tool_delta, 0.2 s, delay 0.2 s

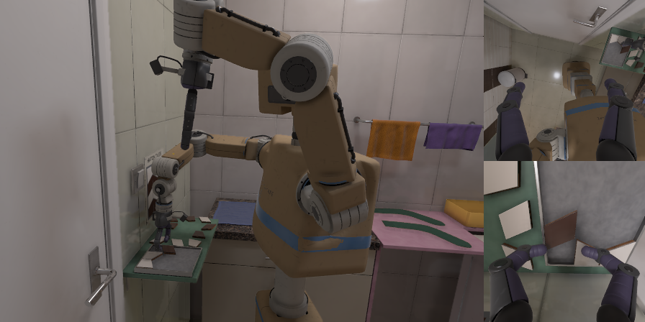R -274 571 1019, -5 100 0, -9 0 -100, 51, tips 0 -34 132, 0 33 133. L -111 91 608, -15 99 -2, -17 0 99, 126, tips 0 75 146, 0 -74 147. Base. Camera 604, 1 22 98, 100 -4 0

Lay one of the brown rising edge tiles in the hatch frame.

R554406498500504503499t500500500i500500500 L500502500500500500500 B500500500
